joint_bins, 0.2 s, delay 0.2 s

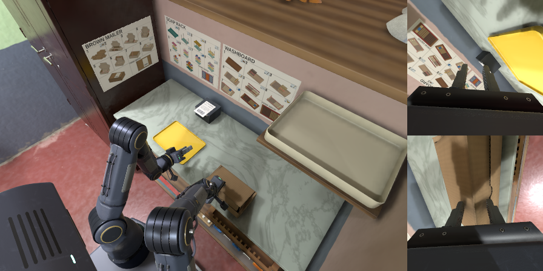R joints -65 50 -35 109 -31 16 -23, 476 33 896, 53 1 -85, -85 -1 -53, 45. L joints -10 39 -35 132 -17 -66 48, 522 285 918, 95 2 -30, -22 71 -66, 30. Torso joints 485. Base. Camera 125 -199 1845, 44 41 -80, 69 -73 0

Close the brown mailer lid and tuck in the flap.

153 126 152 111 144 158 104 125 149 129 140 100 109 149 169 70 128 128 128 128
